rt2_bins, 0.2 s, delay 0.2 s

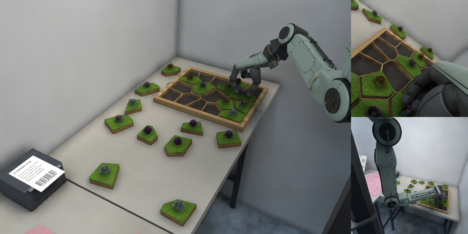R 480 -19 53, 0 0 -100, 87 49 0, 25, tips 19 33 149, 31 78 150, 7 77 150, -13 50 69. Base. Camera -337 622 671, 73 -33 -59, -40 -92 2

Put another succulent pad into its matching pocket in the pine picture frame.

0 128 128 126 128 128 128 232 128 128 128 128 128 128 128 128 128 128 128 128 128 128 128
